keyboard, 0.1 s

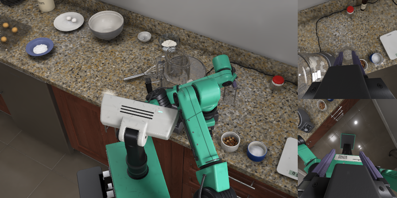R 125 1039 729, 0 100 0, 24 0 -97, 80. L 322 1321 1226, 32 89 33, 71 0 -70, 28. Camera 1611, -3 75 66, 100 4 0

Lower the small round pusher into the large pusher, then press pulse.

L> a8 r22 s4 i1 q1 z6
